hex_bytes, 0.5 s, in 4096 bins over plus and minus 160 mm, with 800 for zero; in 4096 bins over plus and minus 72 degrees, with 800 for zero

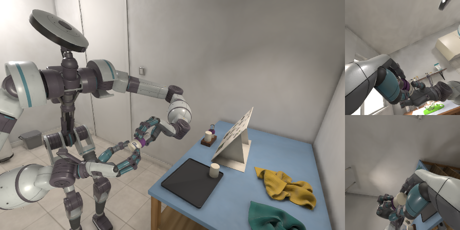R -145 388 593, 64 -34 69, 76 22 -61, 39, tips 22 28 153, 30 88 155, 6 86 154. L -111 367 636, -62 35 -70, 15 93 33, 38, tips 22 -27 153, 31 -85 154, 6 -87 154. Camera 640, 2 37 93, 100 -5 0

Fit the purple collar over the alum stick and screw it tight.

8018007FF800800800CD28008008008008008008008008007F282980A7FF80AC76CC8800800800800800800800800800
